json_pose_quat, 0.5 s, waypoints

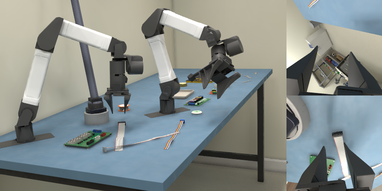R 116 50 862, 5 -9 -99, 46 88 -6, 44. L 312 347 923, 65 -46 -60, 1 80 -60, 75. Camera 1485 -531 1225, -87 44 -20, 46 88 -6
{"right": {"position": [0.116, 0.050, 0.862], "rotation": [0.034, 0.237, 0.970, -0.039], "gripper": 0.044}, "left": {"position": [0.312, 0.347, 0.923], "rotation": [0.329, -0.105, 0.889, -0.299], "gripper": 0.075}}

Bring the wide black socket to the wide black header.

{"right": {"position": [0.115, 0.061, 0.827], "rotation": [0.038, 0.233, 0.972, -0.008]}}
